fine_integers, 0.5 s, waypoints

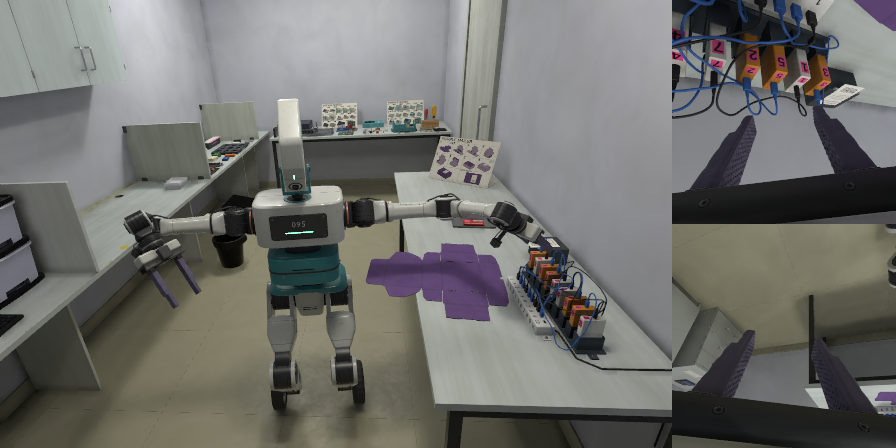R 427 -330 213, 33 47 -82, -82 57 0, 70. L 256 813 214, -36 68 -63, -89 -46 1, 70. Base. Camera 1431 111 860, -91 2 -40, 4 100 -6
42675,-33025,21278,-11913,22782,3780,6980,25636,81270,21415,-21304,13129,10192,6999,0,0,0

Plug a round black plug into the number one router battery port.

42708,-33013,21262,-11913,22785,3779,6980,23905,70983,21294,-18787,18252,6695,6999,4,1,1
